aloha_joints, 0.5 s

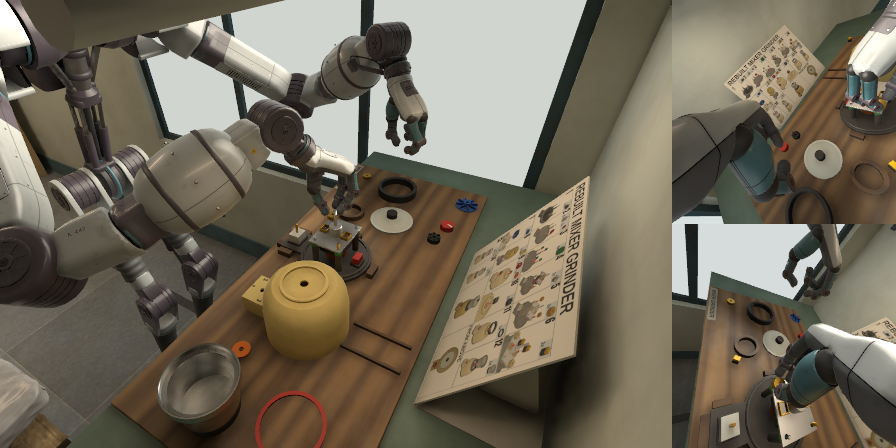R joints 70 25 -58 106 52 -74 10, 663 84 132, 0 -1 -100, 58 81 -1, 10, tips 21 42 153, 34 74 155, 9 73 154. L joints 53 39 -15 102 54 -87 -5, 740 303 196, 0 0 -100, -87 50 1, 13, tips 24 -35 133, 26 -82 136, 9 -55 92. Torso joints 517. Base. Camera 1026 -507 629, -40 67 -62, 87 50 -2
[0.930, 0.676, -0.262, 1.785, 0.948, -1.526, -0.091, 0.11, 0.024, -0.035, 0.133, 0.026, -0.082, 0.136, 0.009, -0.055, 0.092, 1.223, 0.440, -1.013, 1.843, 0.915, -1.296, 0.179, 0.09, 0.021, 0.042, 0.153, 0.034, 0.074, 0.155, 0.009, 0.073, 0.154, 0.517, 0.000, 0.000, 0.000]

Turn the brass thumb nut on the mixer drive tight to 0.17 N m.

[0.930, 0.677, -0.262, 1.786, 0.948, -1.526, -0.091, 0.11, 0.024, -0.034, 0.133, 0.026, -0.083, 0.135, 0.009, -0.055, 0.093, 1.325, 0.377, -1.033, 1.554, 1.499, -1.390, -0.800, 0.00, 0.022, 0.049, 0.152, 0.033, 0.069, 0.154, 0.009, 0.070, 0.153, 0.517, 0.000, 0.000, 0.000]
